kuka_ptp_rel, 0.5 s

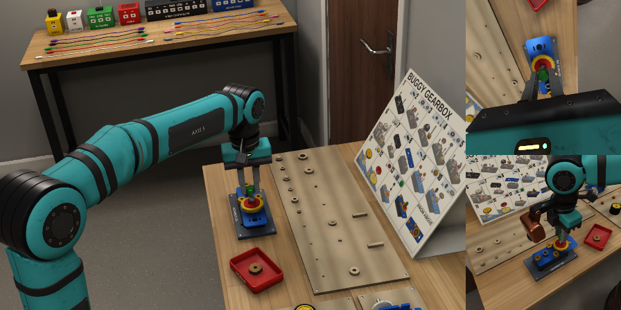R joints 13 -1 103 0 78 -42, 632 -134 115, -1 0 -100, -48 88 0, 21. Camera -428 -597 928, 77 36 -53, 37 -93 -10

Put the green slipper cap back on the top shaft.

PTP_REL {A1 0.00, A2 0.09, A3 1.06, A4 0.00, A5 -1.15, A6 0.00}
GRIP(0.2)
